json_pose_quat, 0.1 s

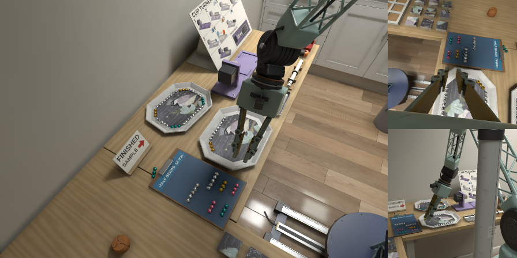R 744 142 82, 0 47 -88, 100 -2 -1, 26. Camera 651 550 756, 34 -50 -80, -87 -50 -6
{"arm": {"position": [0.744, 0.142, 0.082], "rotation": [0.174, -0.691, -0.680, -0.172], "gripper": 0.026}}

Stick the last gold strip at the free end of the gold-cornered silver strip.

{"arm": {"position": [0.752, 0.193, 0.079], "rotation": [0.174, -0.690, -0.680, -0.176]}}
